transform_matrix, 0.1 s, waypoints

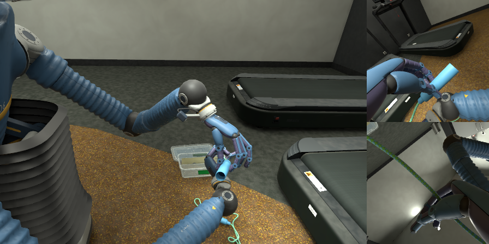R 860 101 460, 65 73 22, -76 64 12, 10, tips 15 5 143, 19 32 126, 5 28 113, -9 24 107. L 781 -108 557, 2 -32 -95, -88 45 -17, 24, tips 19 -27 145, 26 -67 142, 7 -66 142, -10 -106 138. Camera 586 -652 1001, 11 87 -47, 99 -11 4
right matrix: 0.050 -0.762 0.646 0.860 0.250 0.636 0.731 0.101 -0.967 0.124 0.222 0.460; gripper: 0.010; thumb: 0.015 0.005 0.143; index: 0.019 0.032 0.126; middle: 0.005 0.028 0.113; ring: -0.009 0.024 0.107
left matrix: -0.483 -0.875 0.024 0.781 -0.833 0.451 -0.319 -0.108 0.268 -0.174 -0.947 0.557; gripper: 0.024; thumb: 0.019 -0.027 0.145; index: 0.026 -0.067 0.142; middle: 0.007 -0.066 0.142; ring: -0.010 -0.106 0.138

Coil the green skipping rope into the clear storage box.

right matrix: 0.047 -0.761 0.647 0.862 0.255 0.635 0.729 0.100 -0.966 0.131 0.224 0.459; gripper: 0.009; thumb: 0.015 0.004 0.143; index: 0.019 0.033 0.126; middle: 0.004 0.026 0.112; ring: -0.009 0.024 0.106
left matrix: -0.548 -0.836 -0.031 0.776 -0.725 0.493 -0.481 -0.134 0.418 -0.241 -0.876 0.514; gripper: 0.010; thumb: 0.021 -0.055 0.142; index: 0.023 -0.051 0.136; middle: 0.006 -0.053 0.138
